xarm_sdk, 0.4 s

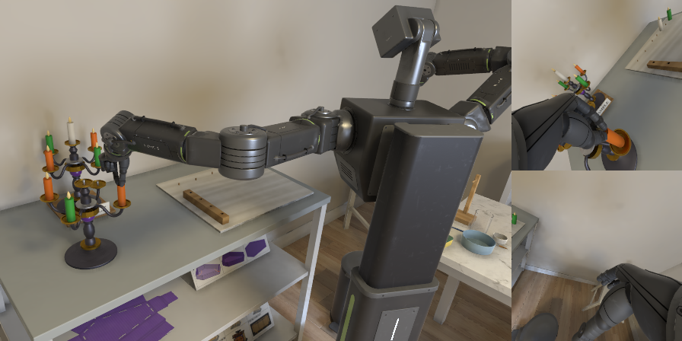R 480 -307 1183, 0 1 -100, 100 0 0, 81, tips 13 -10 103, 18 89 104, 3 90 105, -11 90 102, -24 88 86. L 152 698 1060, 2 0 -100, -96 -29 -2, 0, tips 13 -31 105, 20 -42 105, 5 -42 104, -9 -36 47, -18 -35 43. Base. Camera -819 620 1543, 87 -26 -42, -24 -97 9
right.set_servo_cartesian([479.7, -306.6, 1182.5, 180.0, -0.3, 90.0])
right.set_gripper_position(850)
right.move_thumb(12.6, -10.4, 103.3)
right.move_index(17.7, 89.0, 104.3)
right.move_middle(3.3, 89.6, 105.3)
right.move_ring(-10.5, 89.9, 102.2)
right.move_little(-23.7, 87.8, 85.8)
left.set_servo_cartesian([152.5, 697.9, 1060.3, -179.1, 0.0, -73.2])
left.set_gripper_position(0)
left.move_thumb(12.5, -31.1, 104.8)
left.move_index(20.0, -41.8, 104.6)
left.move_middle(4.5, -42.3, 103.9)
left.move_ring(-8.6, -36.2, 47.0)
left.move_little(-18.4, -35.0, 42.7)
base.move(0.0, 0.0, 0.0)

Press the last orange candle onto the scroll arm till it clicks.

right.set_servo_cartesian([481.1, -301.2, 1183.7, 180.1, -0.1, 90.0])
left.set_servo_cartesian([152.3, 699.4, 1057.4, -180.0, 0.0, -73.4])
left.move_thumb(13.6, -44.1, 100.2)
left.move_index(18.7, -38.2, 103.3)
left.move_middle(4.3, -39.0, 102.0)
left.move_ring(-9.1, -35.6, 47.5)
left.move_little(-17.9, -34.3, 43.2)
base.move(0.0, 0.1, 0.0)
